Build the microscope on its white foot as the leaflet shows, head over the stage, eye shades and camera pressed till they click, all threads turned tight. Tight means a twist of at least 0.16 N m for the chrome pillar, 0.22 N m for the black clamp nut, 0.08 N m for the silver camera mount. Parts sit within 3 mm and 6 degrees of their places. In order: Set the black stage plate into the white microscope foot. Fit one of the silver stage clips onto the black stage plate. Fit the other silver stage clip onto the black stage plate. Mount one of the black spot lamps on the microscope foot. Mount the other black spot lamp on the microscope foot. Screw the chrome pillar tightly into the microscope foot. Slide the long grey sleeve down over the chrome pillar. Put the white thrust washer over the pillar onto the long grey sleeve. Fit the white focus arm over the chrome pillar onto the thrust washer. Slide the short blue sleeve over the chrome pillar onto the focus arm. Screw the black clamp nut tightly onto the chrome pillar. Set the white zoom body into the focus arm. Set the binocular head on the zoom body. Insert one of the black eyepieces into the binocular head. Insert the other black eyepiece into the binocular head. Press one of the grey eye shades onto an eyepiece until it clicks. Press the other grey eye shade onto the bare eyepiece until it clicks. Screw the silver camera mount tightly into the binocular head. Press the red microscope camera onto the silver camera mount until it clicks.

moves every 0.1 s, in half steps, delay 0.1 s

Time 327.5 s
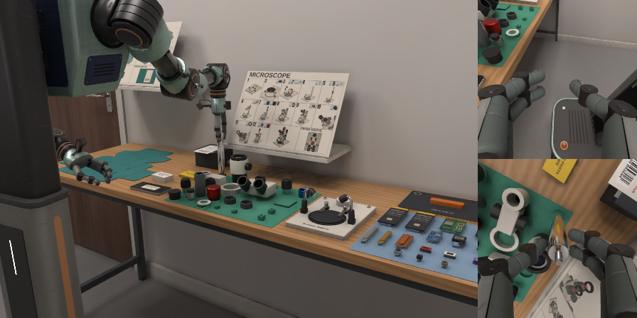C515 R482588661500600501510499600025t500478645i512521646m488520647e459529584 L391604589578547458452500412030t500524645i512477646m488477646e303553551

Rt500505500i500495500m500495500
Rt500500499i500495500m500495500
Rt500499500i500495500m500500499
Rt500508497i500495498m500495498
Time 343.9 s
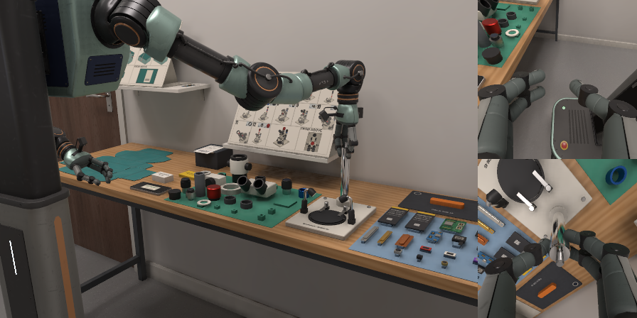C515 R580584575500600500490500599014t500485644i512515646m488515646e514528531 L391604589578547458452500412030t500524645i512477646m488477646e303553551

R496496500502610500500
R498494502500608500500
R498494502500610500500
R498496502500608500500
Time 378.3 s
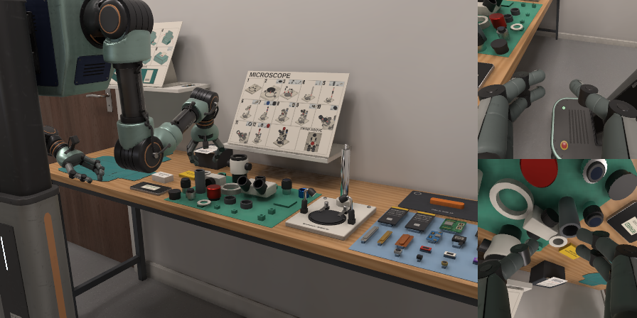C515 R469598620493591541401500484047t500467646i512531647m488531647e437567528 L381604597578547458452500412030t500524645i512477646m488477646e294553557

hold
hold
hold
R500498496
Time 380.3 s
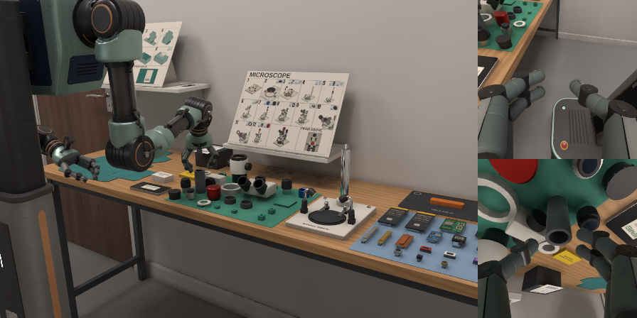C515 R466606622493591541401500484047t500467646i512531647m488531647e432567530 L378604599578547458452500412030t500524645i512477646m488477646e290553561

R500526500
hold
hold
hold
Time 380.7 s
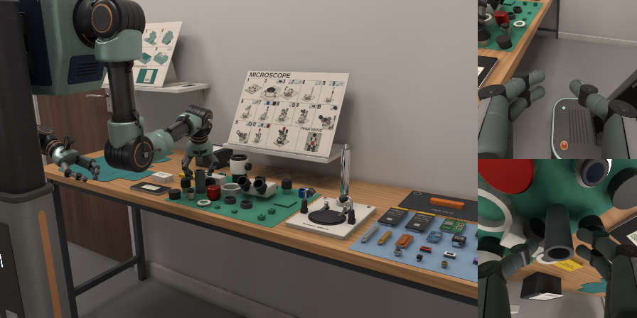C515 R466611622493591541401500484047t500467646i512531647m488531647e431567529 L378604599578547458452500412030t500524645i512477646m488477646e290553561

hold
Rt500505500i500495500m500495500
Rt500506500m500494500
R500498498i500495500
Rt500506500i500495500m500494500
Rt500506500i500495500m500494500
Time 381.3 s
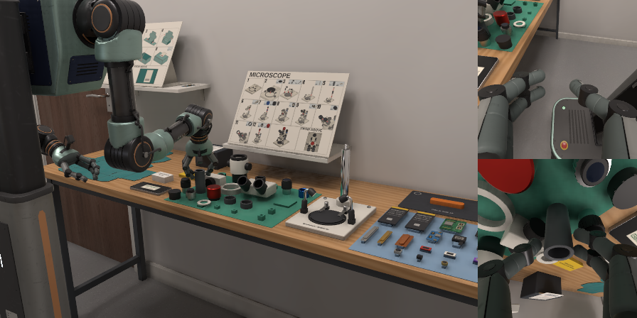C515 R466611622493591541401500484037t500472646i512527647m488526647e431567529 L378604599578547458452500412030t500524645i512477646m488477646e290553561

Rt500506500i500495500m500494500
Rt500503500i500495500m500499500
Rt500502499i500499499m500498499
Rt500508497i500495498m500493498
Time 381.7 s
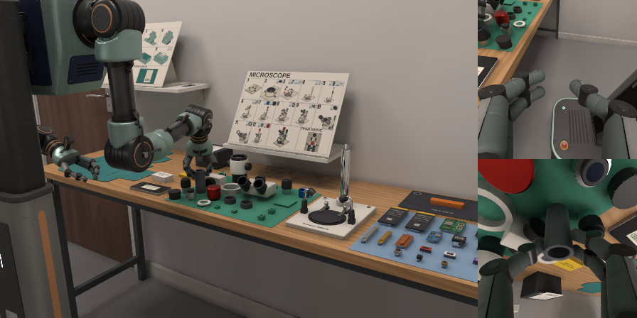C515 R466611622493591541401500484030t500476646i512523647m488523647e431567529 L378604599578547458452500412030t500524645i512477646m488477646e290553561

Rt500515495i500491497m500488496
Rt500518493i500487496m500485495
hold
hold
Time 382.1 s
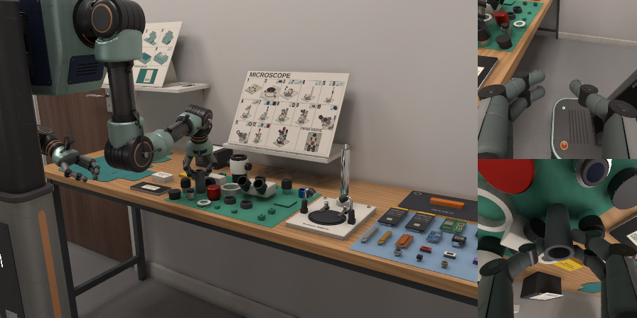C515 R466611622493591541401500484027t500478645i512522646m488522647e431567529 L378604599578547458452500412030t500524645i512477646m488477646e290553561

R500478498t500516494
R502456498
R513430493502504500500
R527418487500512500500
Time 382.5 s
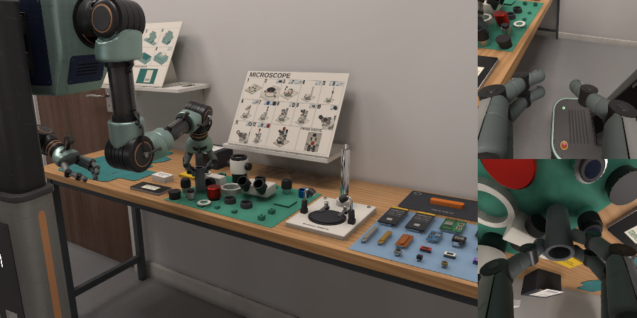C515 R466607622494591541401500484027t500478645i512522646m488522647e432567529 L378604599578547458452500412030t500524645i512477646m488477646e290553561

R553424475500522500500
R573440467500530500500
R588452462500534500500
R590460460500536502500
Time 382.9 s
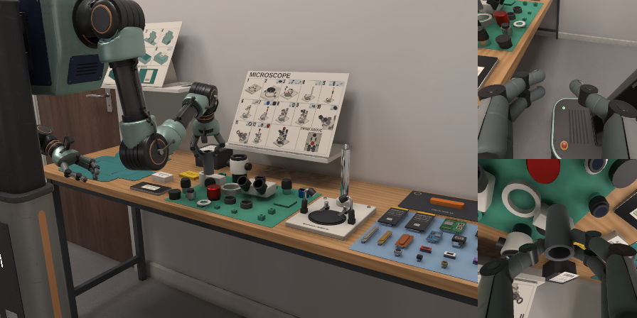C515 R476592617500591542400500499027t500478645i512522646m488522647e444566526 L378604599578547458452500412030t500524645i512477646m488477646e290553561

R590462460500536500500
R592462461500536500500
R590462460500536500500
R592462459500538500500
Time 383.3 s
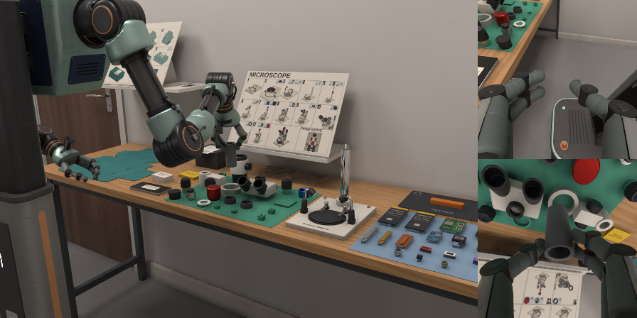C515 R496584609510591540403500525027t500478645i512522646m488522647e467558515 L378604599578547458452500412030t500524645i512477646m488477646e290553561

R592462459500538500500
R588462460500538500500
R590460460500538500500
R588462462502536500500
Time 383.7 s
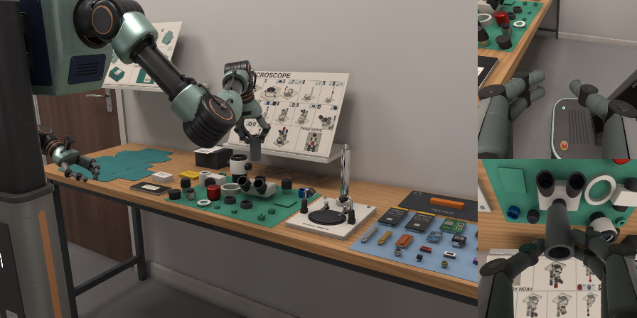C515 R516576601521591536414500551027t500478645i512522646m488522647e487542505 L378604599578547458452500412030t500524645i512477646m488477646e290553561

R590462462500538498500
R590462460500538498500
R588462462500536500500
R592460461500536500500
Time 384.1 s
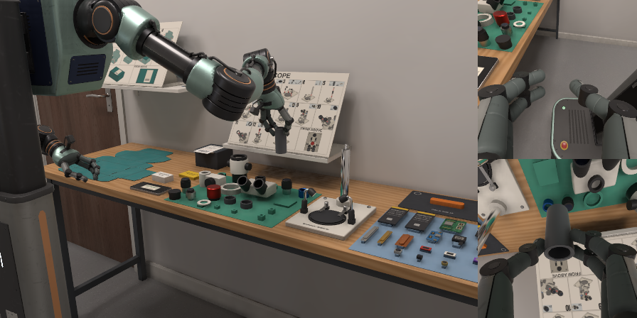C515 R536569593530591529431500572027t500478645i512522646m488522647e498526500 L378604599578547458452500412030t500524645i512477646m488477646e290553561

R590460462500538500500
R588460462500538498500
R590460462500536498500
R590462462500536498500
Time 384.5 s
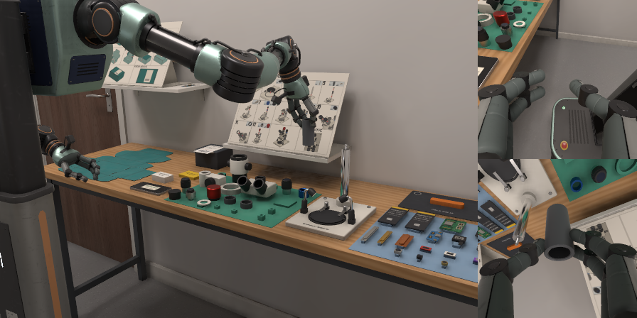C515 R556561585536591520453499588027t500478645i512522646m488522647e502518501 L378604599578547458452500412030t500524645i512477646m488477646e290553561

R586464464500536500500
R575470467498532500500
R557486475498524498500
R534502483498516498500
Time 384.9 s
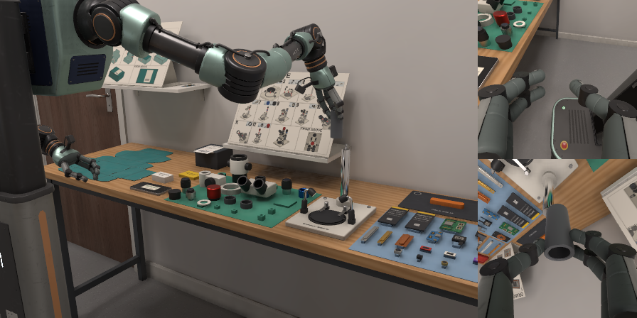C515 R574554577539591510477499597027t500478645i512522646m488522647e504519510 L378604599578547458452500412030t500524645i512477646m488477646e290553561

R513504491
R502498496
R496496498500500498500
R496496500
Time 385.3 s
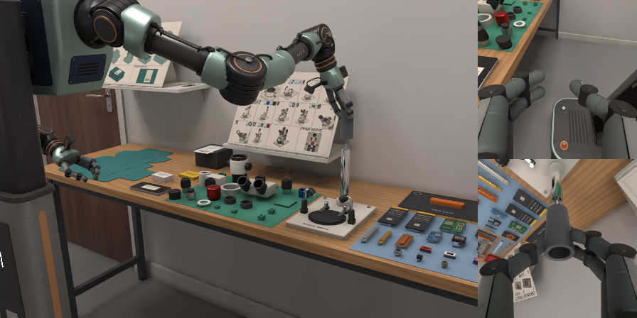C515 R580555575540591507484500599027t500478645i512522646m488522647e504521513 L378604599578547458452500412030t500524645i512477646m488477646e290553561

R496498500
R496510500502500502500
R496526500
R496530500502500502500
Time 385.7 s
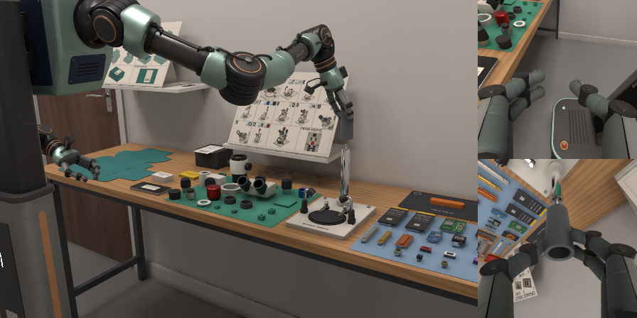C515 R579556575540591507484499599027t500478645i512522646m488522647e504521513 L378604599578547458452500412030t500524645i512477646m488477646e290553561

R496528498500500502500
R496522498
R496516500
R496520500
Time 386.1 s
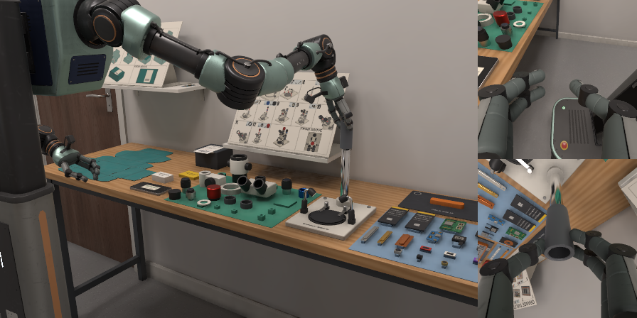C515 R579563575539592507484499599027t500478645i512522646m488522647e503524513 L378604599578547458452500412030t500524645i512477646m488477646e290553561

R496528500
R498542500
R498552498
R496556500
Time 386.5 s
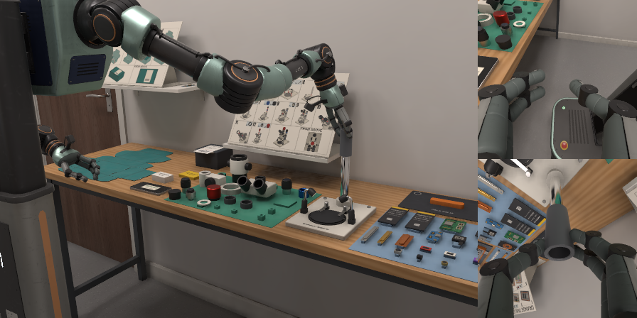C515 R579570575539592507484499599027t500478645i512522646m488522647e501526514 L378604599578547458452500412030t500524645i512477646m488477646e290553561

R496558500
R496558500
R496556500
R496556500
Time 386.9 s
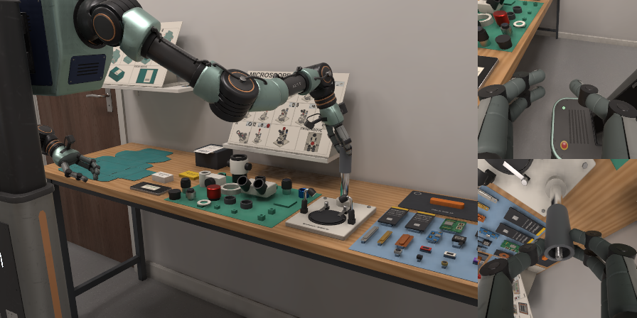C515 R579582575539592507484499599027t500478645i512522646m488522647e498532516 L378604599578547458452500412030t500524645i512477646m488477646e290553561

R498556500
R498556500
R496554500
R496542500
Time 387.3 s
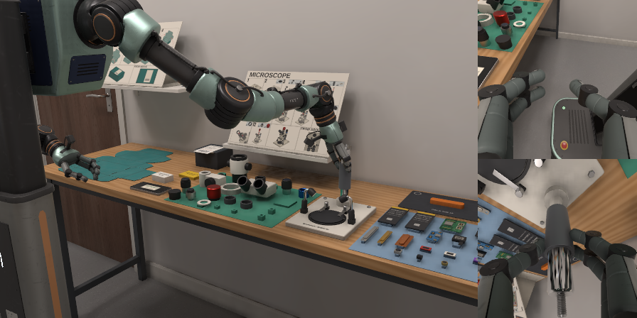C515 R579595575539592507484499599027t500478645i512522646m488522647e495536519 L378604599578547458452500412030t500524645i512477646m488477646e290553561

R498530500
R498514500
hold
hold
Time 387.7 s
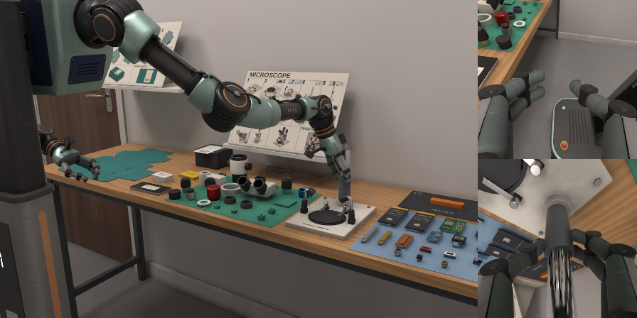C515 R579603575539592507484499599027t500478645i512522646m488522647e494539522 L378604599578547458452500412030t500524645i512477646m488477646e290553561

Rt500508498i500493498m500493498
Rt500499500i500499500m500499500
Rt500499500i500502500m500501500
Rt500498500i500503500m500503500
Rt500497500i500504500m500504500
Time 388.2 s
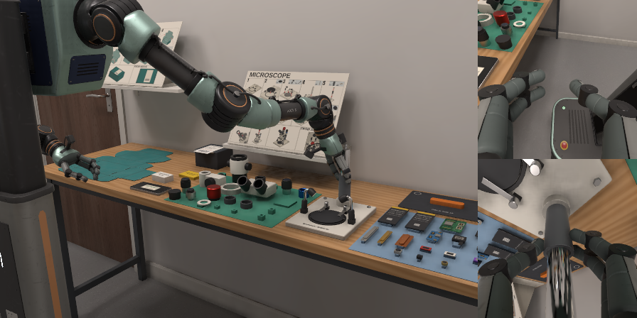C515 R579603575539592507484499599031t500476646i512523647m488523647e494539522 L378604599578547458452500412030t500524645i512477646m488477646e290553561

Rt500494500i500506500m500507500
Rt500494500m500505500
hold
hold
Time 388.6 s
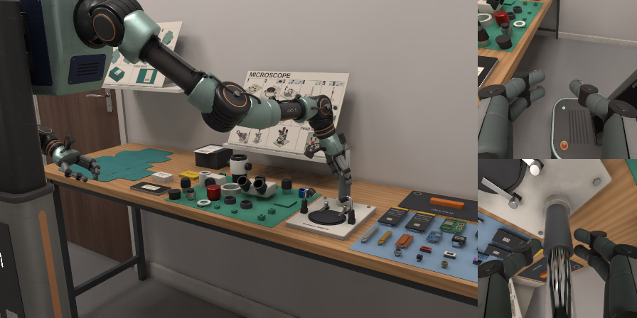C515 R579603575539592507484499599043t500470646i512529647m488529647e494539522 L378604599578547458452500412030t500524645i512477646m488477646e290553561

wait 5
R496496500
hold
hold
hold
R496472498t500494500i500506500m500506500
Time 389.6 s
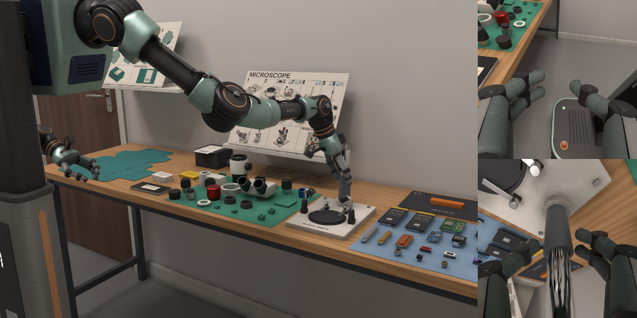C515 R579603575539592507484499599044t500469646i512530647m488530647e494539522 L378604599578547458452500412030t500524645i512477646m488477646e290553561

R490452499500498500500
R463460505500488504500
R431482509499476508500
R409500511497468510500
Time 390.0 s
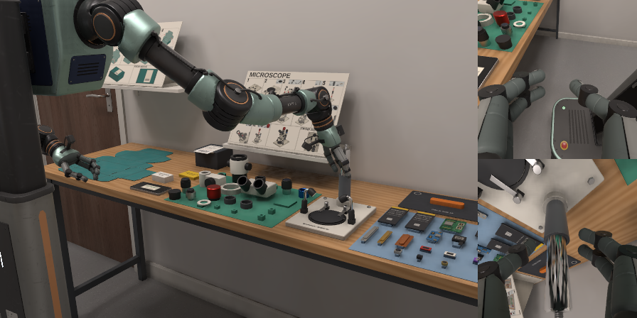C515 R576596575538592508481499598054t500464646i512534647m488535647e495537517 L378604599578547458452500412030t500524645i512477646m488477646e290553561

R398510512497464510500
R396516514497464512500
R396518514495464512500
R398518516493464509500
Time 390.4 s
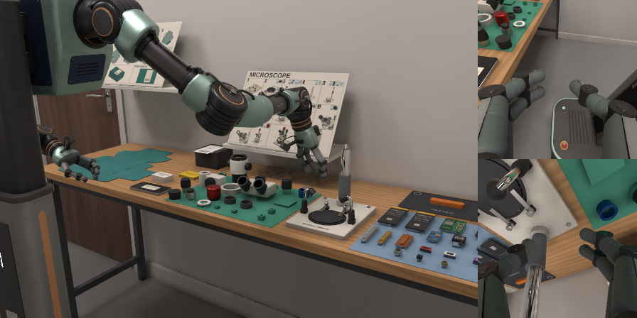C515 R556598578528595515457499590055t500463646i512535647m488535647e492537506 L378604598578547458452500412030t500524645i512477646m488477646e290553561

R396518516493464509500
R398516516493464509500
R396516514493464509500
R398516514493464509500
